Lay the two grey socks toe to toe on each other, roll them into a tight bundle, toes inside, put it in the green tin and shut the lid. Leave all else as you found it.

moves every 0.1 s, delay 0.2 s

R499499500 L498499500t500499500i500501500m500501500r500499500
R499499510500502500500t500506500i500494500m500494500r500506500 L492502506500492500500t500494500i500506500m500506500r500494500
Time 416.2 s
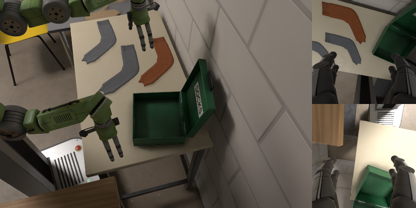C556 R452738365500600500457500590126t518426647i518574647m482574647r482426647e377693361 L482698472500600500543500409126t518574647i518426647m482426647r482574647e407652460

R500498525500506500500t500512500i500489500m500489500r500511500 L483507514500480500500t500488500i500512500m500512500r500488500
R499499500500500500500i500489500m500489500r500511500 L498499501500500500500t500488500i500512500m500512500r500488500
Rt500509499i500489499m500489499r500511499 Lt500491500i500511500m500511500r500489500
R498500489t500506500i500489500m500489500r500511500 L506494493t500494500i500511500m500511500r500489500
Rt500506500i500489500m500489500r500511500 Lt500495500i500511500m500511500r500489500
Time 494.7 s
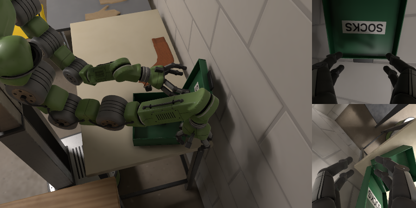C556 R532726358500600500409500541052t518466646i518534647m482534646r482466646e461691368 L527708415595530503497500600104t518560646i518440647m482440647r482560647e408727446

L522493502501500485500
L519496502501500489500
L513498502501500493500
L508499502500500495500
L503499501
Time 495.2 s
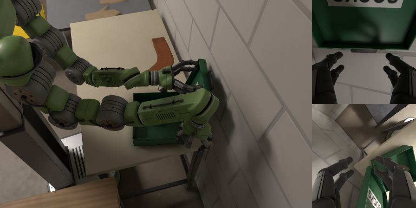C556 R532726358500600500409500541052t518466646i518534647m482534646r482466646e461691368 L538702416600503503497500600104t518560646i518440647m482440647r482560647e410727447

hold
hold
hold
L506499501
L514499501
L517499501
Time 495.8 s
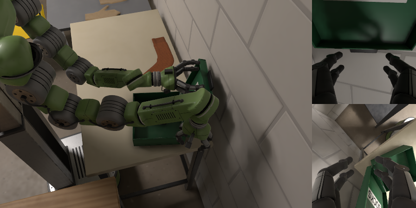C556 R532726358500600500409500541052t518466646i518534647m482534646r482466646e461691368 L540702416600500503497500600104t518560646i518440647m482440647r482560647e411726447

L515500501
L512499501
L510498501
L507498501
L505498501
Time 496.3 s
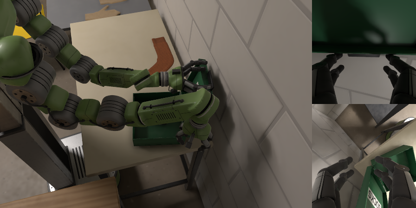C556 R532726358500600500409500541052t518466646i518534647m482534646r482466646e461691368 L548702416600500504496500600104t518560646i518440647m482440647r482560647e417722446

L503500501
L502499501
hold
hold
hold
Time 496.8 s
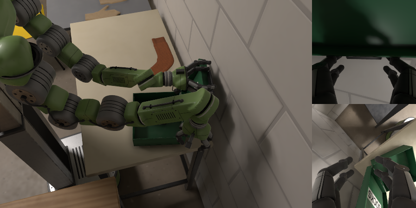C556 R532726358500600500409500541052t518466646i518534647m482534646r482466646e461691368 L551702416600500503497500600104t518560646i518440647m482440647r482560647e420720445

Lt500491500i500505500m500506500r500495500
Lt500485500i500511500m500511500r500489500
Li500512500m500512500r500488500
Lt500493500i500512500m500512500r500488500
Lt500507500i500499500m500512500r500488500
Lt500503500i500506500m500504500r500496500
